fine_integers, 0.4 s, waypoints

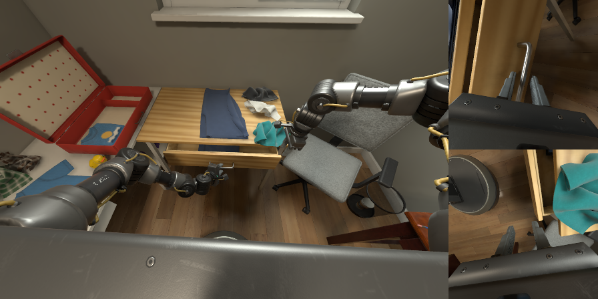R 538 -252 267, 0 10 -99, 100 1 0, 36. L 539 45 57, 74 -34 -59, -63 -1 -78, 31. Base. Head 3 54. Camera 123 4 828, 58 3 -81, 5 -100 0
53784,-25245,26732,-21615,-21766,-1107,3608,53936,4543,5734,-16205,19059,-11594,3106,0,0,0,517,9485

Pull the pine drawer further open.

53786,-25249,26736,-21614,-21764,-1107,3608,55236,4034,4732,-16220,19077,-11614,3106,-2,0,-1,491,9496
